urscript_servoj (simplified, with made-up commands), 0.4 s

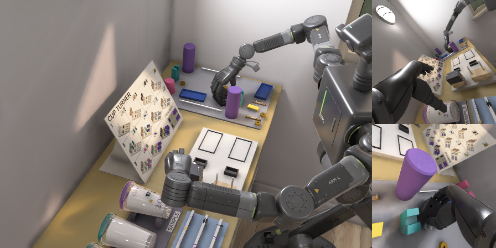R joints 89 102 -110 100 114 -36 -46, 336 -510 852, 0 1 -100, 90 45 0, 46, tips 17 16 125, 20 77 125, 4 76 126, -13 75 122, -28 73 109. L joints 83 33 -65 46 134 -91 -83, 570 178 1045, -3 -45 -89, 11 89 -45, 96, tips 15 12 123, 21 -106 124, 4 -106 125, -13 -107 122, -28 -104 102. Torso joints 295. Base. Camera 669 1136 2029, -8 -77 -63, -100 6 6
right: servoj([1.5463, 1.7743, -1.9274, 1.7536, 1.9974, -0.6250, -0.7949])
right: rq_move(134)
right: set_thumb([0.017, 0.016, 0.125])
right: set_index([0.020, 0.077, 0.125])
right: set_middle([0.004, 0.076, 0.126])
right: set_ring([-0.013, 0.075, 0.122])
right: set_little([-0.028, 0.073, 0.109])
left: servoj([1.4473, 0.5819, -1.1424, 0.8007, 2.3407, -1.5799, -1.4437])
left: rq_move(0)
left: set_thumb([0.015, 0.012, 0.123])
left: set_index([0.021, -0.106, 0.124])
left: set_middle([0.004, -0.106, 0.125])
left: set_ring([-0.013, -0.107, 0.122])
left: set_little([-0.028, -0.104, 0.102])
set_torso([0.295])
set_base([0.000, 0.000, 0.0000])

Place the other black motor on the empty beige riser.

right: servoj([1.5539, 1.8040, -1.8502, 1.7832, 1.9580, -0.7024, -0.7373])
right: rq_move(174)
right: set_thumb([0.018, 0.057, 0.110])
right: set_index([0.020, 0.052, 0.119])
right: set_middle([0.004, 0.063, 0.122])
right: set_ring([-0.012, 0.070, 0.121])
right: set_little([-0.027, 0.071, 0.109])
left: servoj([1.4469, 0.5828, -1.1422, 0.8011, 2.3410, -1.5802, -1.4441])
set_base([0.000, 0.000, 0.0003])
